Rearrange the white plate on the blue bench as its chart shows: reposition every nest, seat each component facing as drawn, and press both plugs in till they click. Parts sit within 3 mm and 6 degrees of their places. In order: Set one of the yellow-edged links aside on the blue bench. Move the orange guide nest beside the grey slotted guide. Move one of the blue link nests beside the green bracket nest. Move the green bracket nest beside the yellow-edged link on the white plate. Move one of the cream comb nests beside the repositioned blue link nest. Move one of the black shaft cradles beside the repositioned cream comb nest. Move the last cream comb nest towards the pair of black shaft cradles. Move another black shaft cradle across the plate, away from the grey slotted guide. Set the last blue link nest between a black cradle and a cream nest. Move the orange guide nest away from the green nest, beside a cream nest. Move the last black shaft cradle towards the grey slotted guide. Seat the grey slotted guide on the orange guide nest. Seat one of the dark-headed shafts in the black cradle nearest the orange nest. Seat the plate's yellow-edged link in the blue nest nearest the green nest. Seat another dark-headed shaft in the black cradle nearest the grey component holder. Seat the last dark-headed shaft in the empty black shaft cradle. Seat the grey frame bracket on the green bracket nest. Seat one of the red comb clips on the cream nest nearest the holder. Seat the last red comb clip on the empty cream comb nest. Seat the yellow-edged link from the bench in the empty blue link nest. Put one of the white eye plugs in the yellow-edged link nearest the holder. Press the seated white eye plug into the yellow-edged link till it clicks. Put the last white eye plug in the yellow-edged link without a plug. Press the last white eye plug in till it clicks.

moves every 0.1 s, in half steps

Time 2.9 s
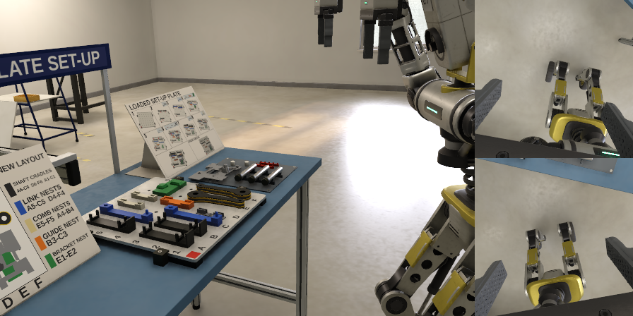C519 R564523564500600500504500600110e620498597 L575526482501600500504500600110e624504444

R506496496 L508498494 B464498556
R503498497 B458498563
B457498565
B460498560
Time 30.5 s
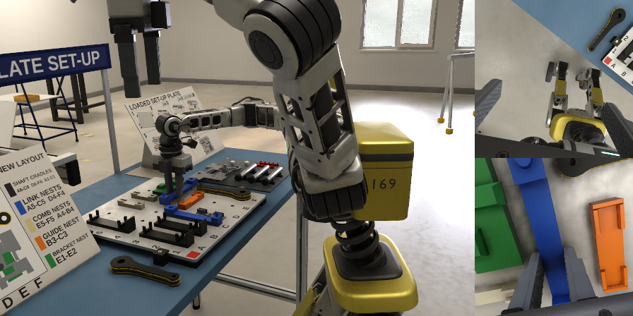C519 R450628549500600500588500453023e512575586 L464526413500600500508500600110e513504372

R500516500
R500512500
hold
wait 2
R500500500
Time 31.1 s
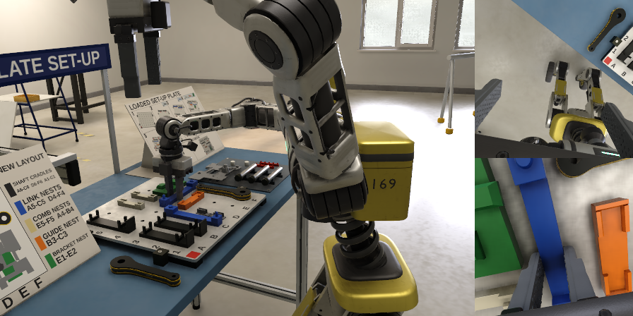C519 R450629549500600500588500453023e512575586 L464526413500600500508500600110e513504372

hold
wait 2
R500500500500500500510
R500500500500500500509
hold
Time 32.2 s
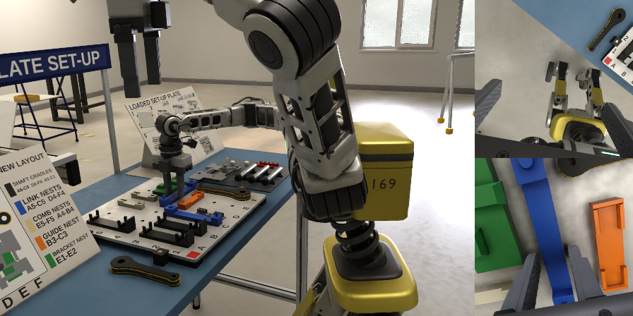C519 R450626549500600500588500453032e512575586 L464526413500600500508500600110e513504372

R489462528
R481478546
R476494560500500500534
R475500563
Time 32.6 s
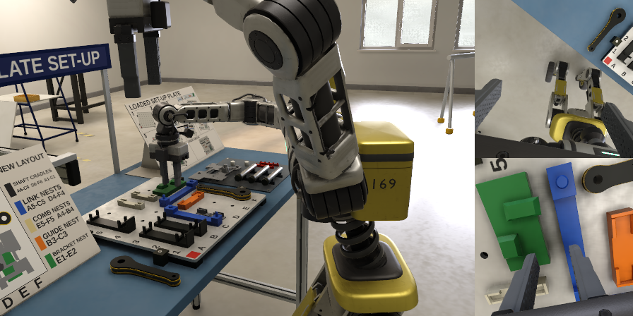C519 R446621558500600500588500453049e512573587 L464526413500600500508500600110e513504372

R479502556
R485502539502500501500
R491502522
R497502510
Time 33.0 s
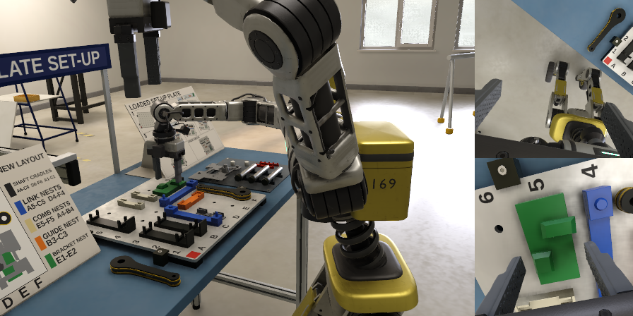C519 R443621567500600500588500453066e512573586 L464526413500600500508500600110e513504372

hold
R500500500
hold
R500506500
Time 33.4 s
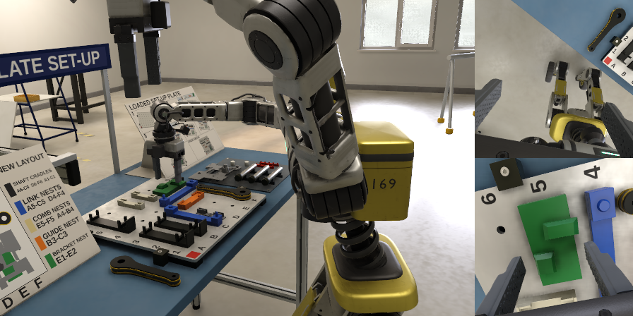C519 R443621567500600500588500453066e512573586 L464526413500600500508500600110e513504372

R500520500
R500532500
R500534500
R500528500
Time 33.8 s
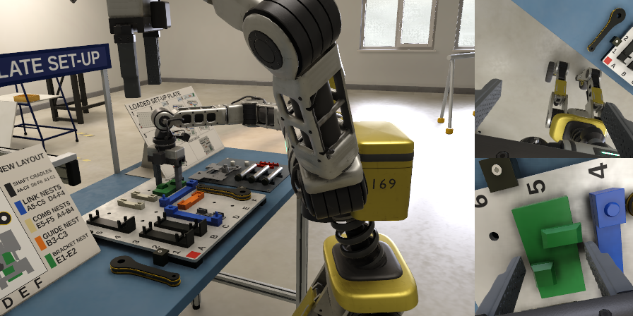C519 R443628567500600500588500453066e512574586 L464526413500600500508500600110e513504372

R500516500
R500506500500500500478
hold
hold
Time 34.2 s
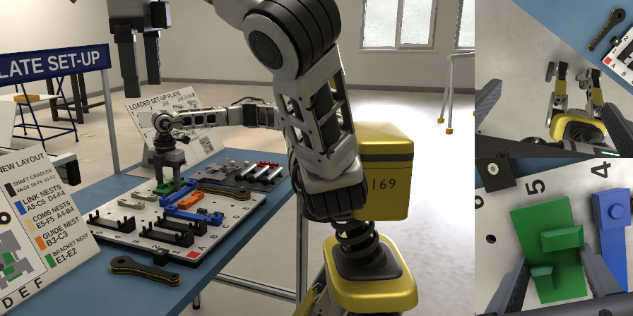C519 R443629567500600500588500453053e512575586 L464526413500600500508500600110e513504372

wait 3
R500492500
R501478498
R506462496500506500500
R519448487500520500500
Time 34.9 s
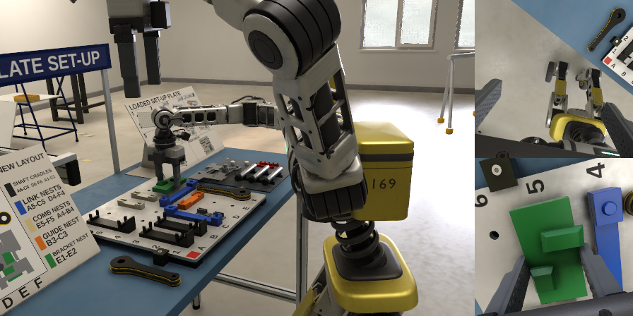C519 R443626567500600500588500453053e512574587 L464526413500600500508500600110e513504372

R533448477500534500500
R547468467500548500500
R555488461498558499500
R558498458498562499500
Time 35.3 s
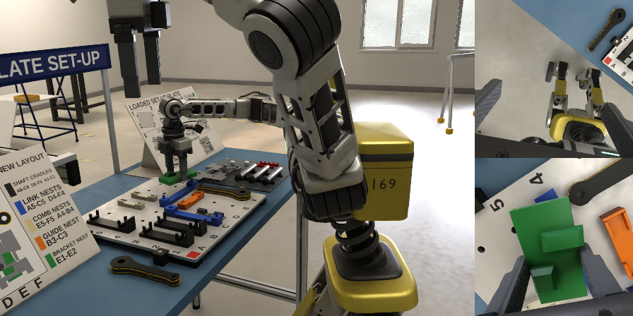C519 R451618562500600501571501430053e518572589 L464526413500600500508500600110e513504372

R558500458498562499500
R558500458500562500500
R557500460500562500500
R557500460498562499500
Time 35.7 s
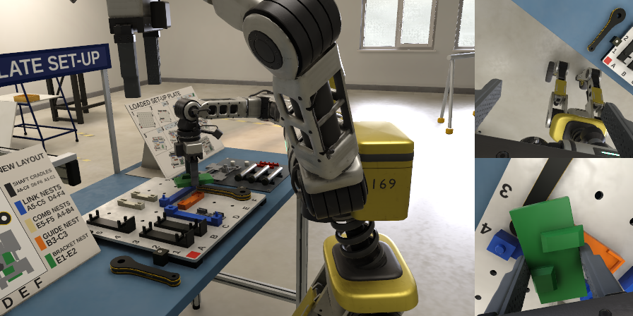C519 R464618552499600501527501404053e525571591 L464526413500600500508500600110e513504372

R557500460499562497500
R558500458499562497500
R557506460500562500500
R555520461500560500500
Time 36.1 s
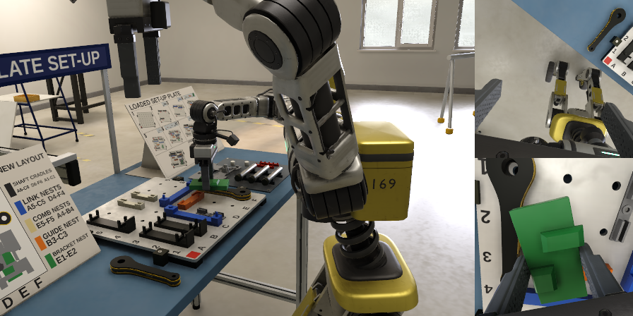C519 R475618544500600500488500401053e529570592 L464526413500600500508500600110e513504372

R549530466498552499500
R535530476498538499500
R521524486500524500500
R508512494
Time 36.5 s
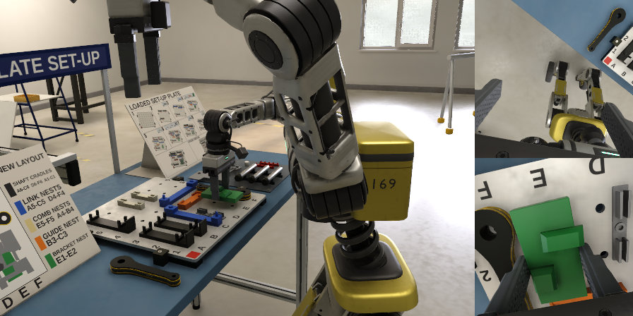C519 R485624538500600500454500411053e532571593 L464526413500600500508500600110e513504372

hold
hold
R500502500
R500508500
R500512500
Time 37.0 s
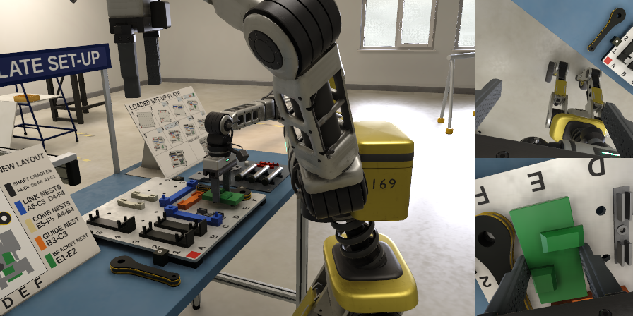C519 R485625537500600500453500412053e532571593 L464526413500600500508500600110e513504372

R500512500
R500514500
R500516500
R500512500
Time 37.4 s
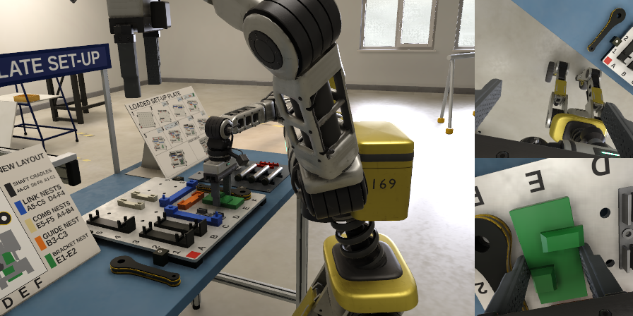C519 R485628537500600500453500412053e532572592 L464526413500600500508500600110e513504372

hold
hold
R500500500
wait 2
R500500500500500500500
R500500500500500500510
R500500500500500500509
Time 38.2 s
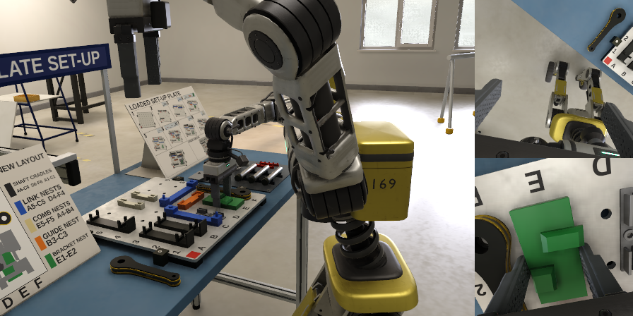C519 R485629537500600500453500412053e532572592 L464526413500600500508500600110e513504372

hold
hold
hold
hold
R500494500
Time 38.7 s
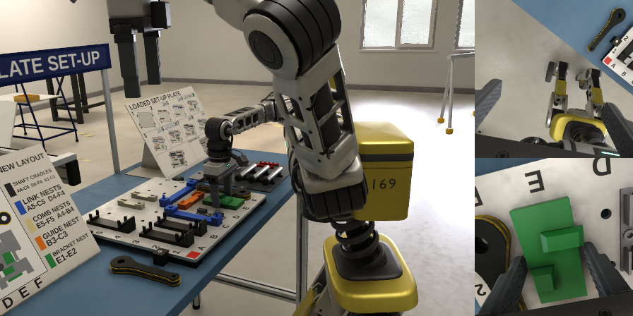C519 R485629537500600500453500412062e532572592 L464526413500600500508500600110e513504372

R500482500
R498466499
R498450499
R491448501
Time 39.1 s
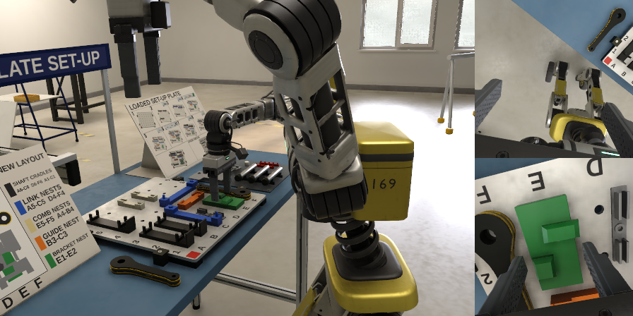C519 R485622537500600500453500412062e531571593 L464526413500600500508500600110e513504372

R470468507
R445488514500500500468
R422498519
R411500521
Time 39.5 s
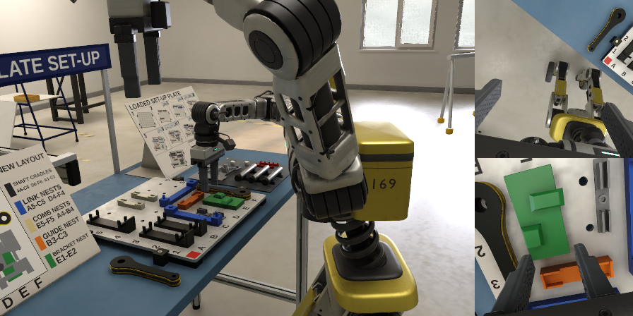C519 R474618540500600500453500412030e524572591 L464526413500600500508500600110e513504372

R406500524
R404500523
R404500523
R404500523e442502473
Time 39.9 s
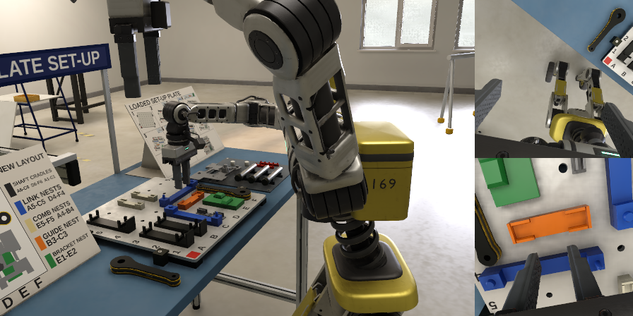C519 R454618545501600500453500412030e512575586 L464526413500600500508500600110e513504372

R406500524e439500468
R406504524e443498467
R408514523
R419520522
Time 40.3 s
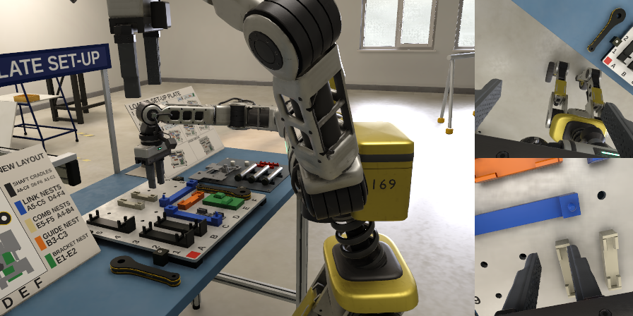C519 R437618549501600500453500412030e499575579 L464526413500600500508500600110e513504372

R443522515
R465518510
R484510505
hold
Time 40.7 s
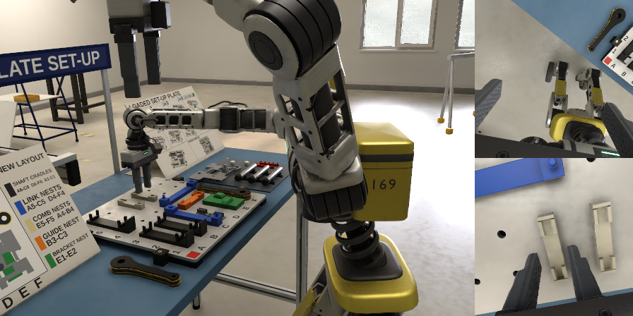C519 R426622552500600500453500412030e494576574 L464526413500600500508500600110e513504372

hold
R500514500
R500530500
R502534501
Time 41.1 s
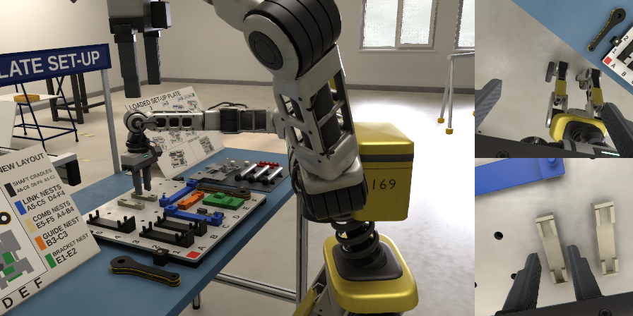C519 R426625552500600500453500412030e494577574 L464526413500600500508500600110e513504372

R500526500
R500516500
R500508500500500500479
hold
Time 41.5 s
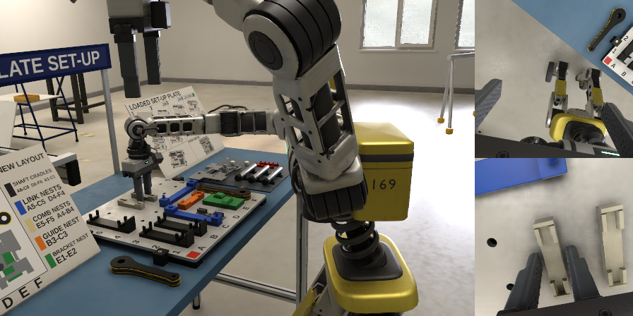C519 R426629552500600500453500412017e494578574 L464526413500600500508500600110e513504372

hold
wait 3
R500496500
R500484500500502500500
R502468501500506500500
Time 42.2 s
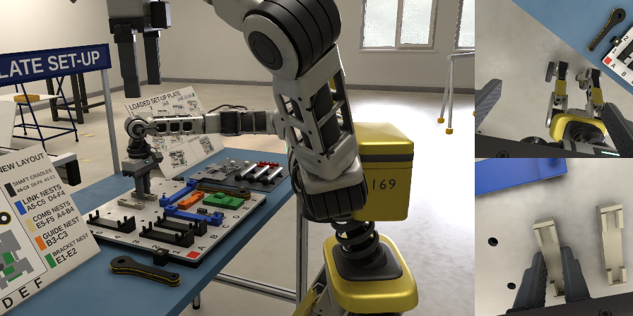C519 R426628552500600500453500412017e494578574 L464526413500600500508500600110e513504372

R506456506500518500500
R513452513500534500500
R521466519500552500500
R526486523500566500500
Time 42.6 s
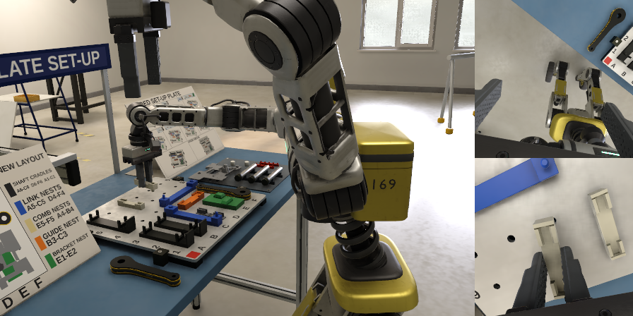C519 R428619554499600500433500426017e496575577 L464526413500600500508500600110e513504372

R527498526498572499500
R527500526498572499500
R527502526500572500500
R527500526500572500500
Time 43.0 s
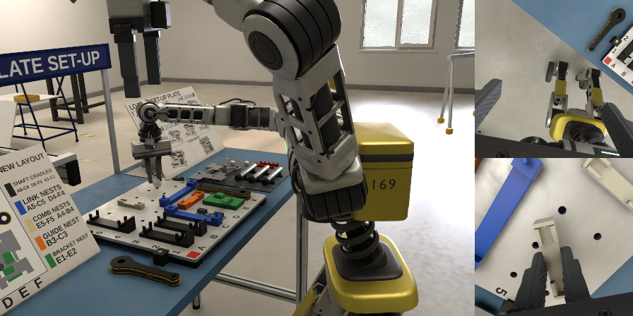C519 R434619560500600500405500470017e503575581 L464526413500600500508500600110e513504372

R527500526501572498500
R527502526501572498500
R527512526500570500500
R525524525500564500500
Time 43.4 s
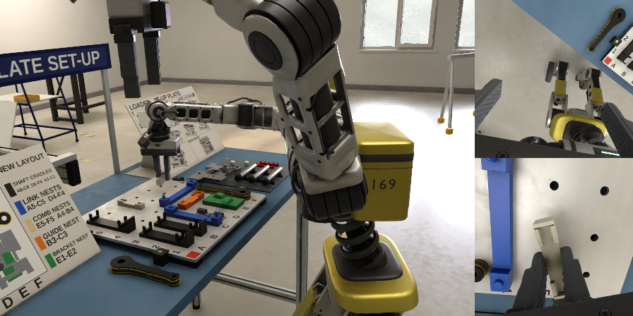C519 R440620565500600501402500522017e509576585 L464526413500600500508500600110e513504372

R519528519500550500500
R511524510500532500500
R505512504500514500500
R502504501500504500500
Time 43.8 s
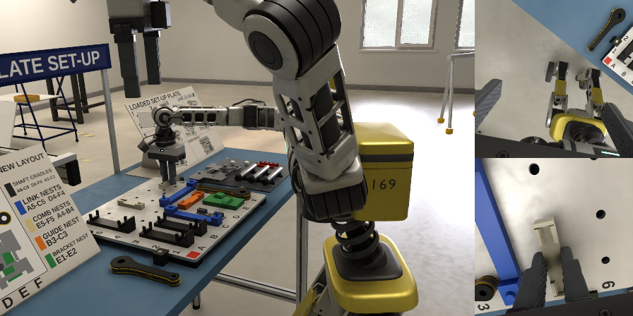C519 R443625568500600500411500546017e512577586 L464526413500600500508500600110e513504372

hold
hold
R500504500
R500510500
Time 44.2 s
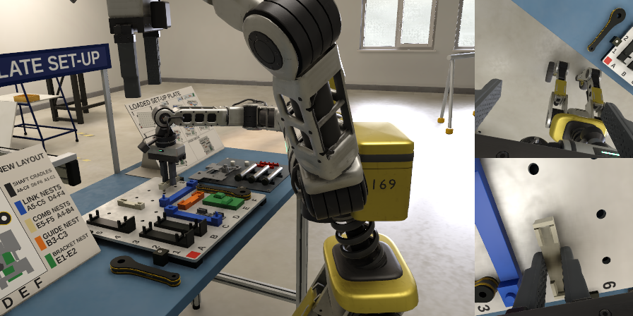C519 R443625568500600500412500547017e512577586 L464526413500600500508500600110e513504372

R500514500
R500514500
R500516500
R500516500
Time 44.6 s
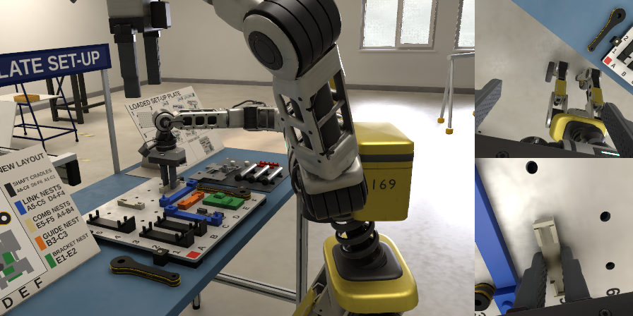C519 R443628568500600500412500547017e513578586 L464526413500600500508500600110e513504372

R500512500
hold
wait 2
R500502500500500500510
R500502500500500500509
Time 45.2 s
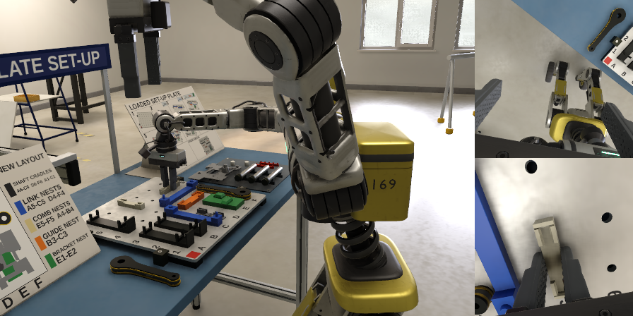C519 R443629568500600500412500547019e513578586 L464526413500600500508500600110e513504372

hold
hold
R500492500
R498478499
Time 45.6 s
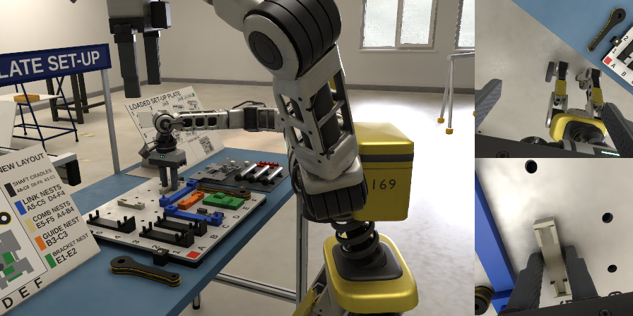C519 R443630568500600500412500547026e513578586 L464526413500600500508500600110e513504372

R492458487500490500500
R480444466500474500500
R465450440500454500516
R452472421500440500500
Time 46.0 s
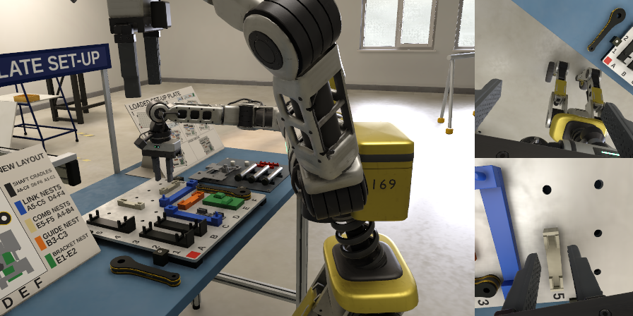C519 R439619561500600500405500530042e507576583 L464526413500600500508500600110e513504372

R445490411500430500500
R444498408500428500500
R444500408500428500500
R444500408500428500500
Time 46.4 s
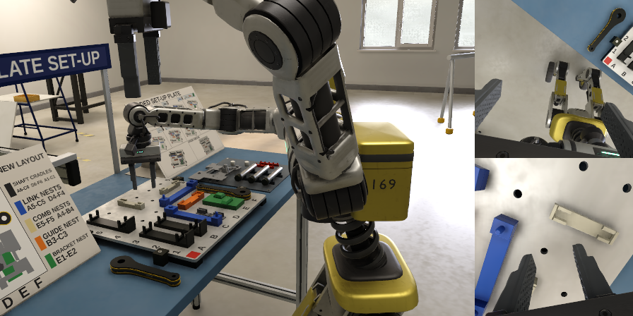C519 R427618542500600500402500478042e491577572 L464526413500600500508500600110e513504372

R444500408500428500500
R444500408500428500500
R446500409499430502500
R447500411499432502500
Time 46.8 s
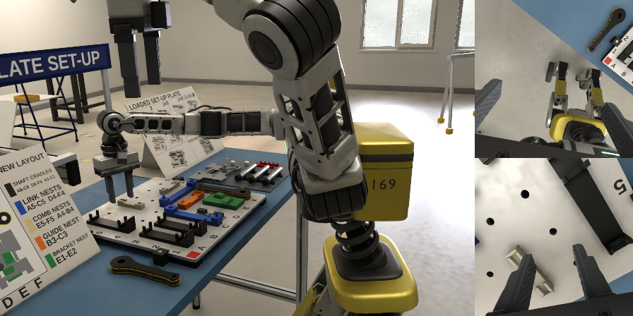C519 R415618522501600500427500432042e478575555 L464526413500600500508500600110e513504372

R457500427499442502500
R468500450499460502500
R483500474500478500500
R493500489
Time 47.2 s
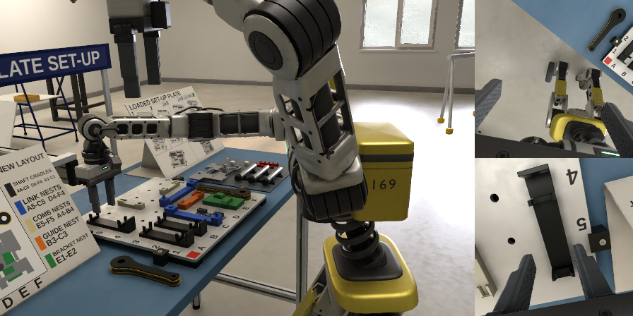C519 R408618510501600500452500412042e472572542 L464526413500600500508500600110e513504372

R499500497499498502500
R499500502
hold
R500514500
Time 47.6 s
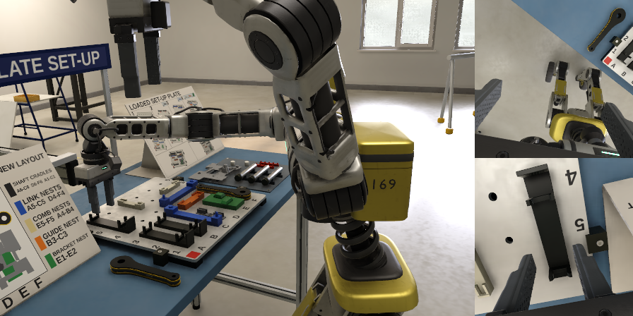C519 R408618510500600500453500412042e472572542 L464526413500600500508500600110e513504372

R502536501
R502552501
R500552500
R501538498
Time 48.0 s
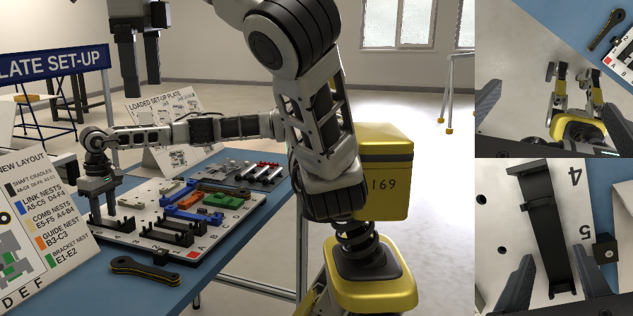C519 R408627510500600500453500412042e473577542 L464526413500600500508500600110e513504372

R500520500
R500506500502500501478
hold
hold
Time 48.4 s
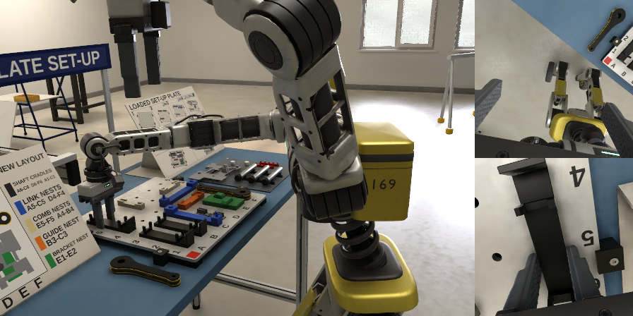C519 R408630510500600500453500412029e473578542 L464526413500600500508500600110e513504372

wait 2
R500498500
R500490500
R500476500
R502462507498504499500
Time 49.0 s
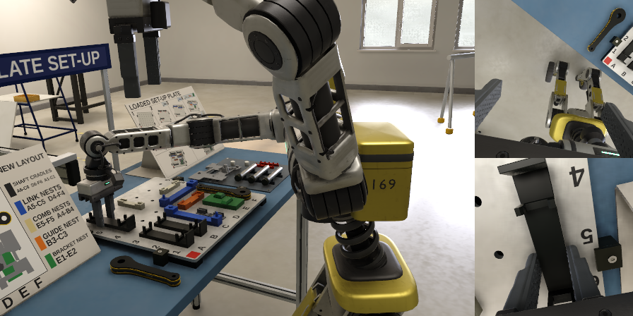C519 R408628510500600501453500412029e473577542 L464526413500600500508500600110e513504372

R506450521498514499500
R514456542500530500500
R521476566500548500500
R526494582500560500500
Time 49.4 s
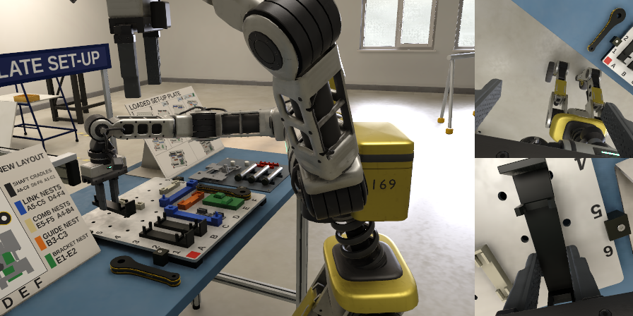C519 R410620516499600500440500420029e476574550 L464526413500600500508500600110e513504372

R528500587501564498500
R528500587501564498500
R529500585500564500500
R528500587500564500500
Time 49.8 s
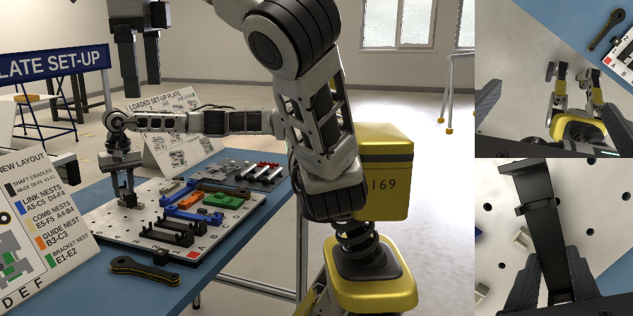C519 R417619537500600500408500462029e483575563 L464526413500600500508500600110e513504372

R528500587500562500500
R528500587498562499500
R526500586500564500500
R527506585500564500500
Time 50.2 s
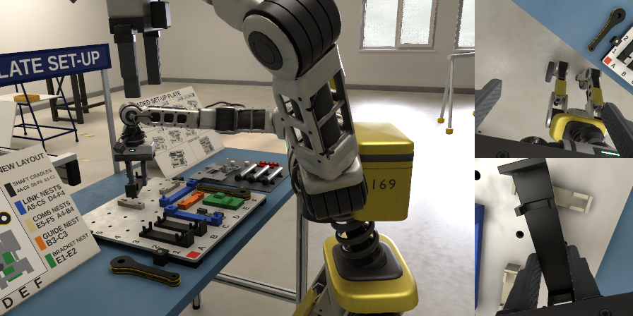C519 R423619556500600500400500508029e492576573 L464526413500600500508500600110e513504372

R526518582500560500500
R521526570500550500500
R515526549500534500500
R508518526500520500500
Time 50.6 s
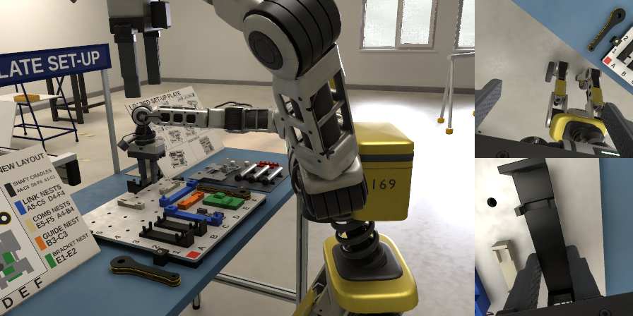C519 R427623570500600500409500542029e499577578 L464526413500600500508500600110e513504372

R503508509
hold
hold
hold
R500504500
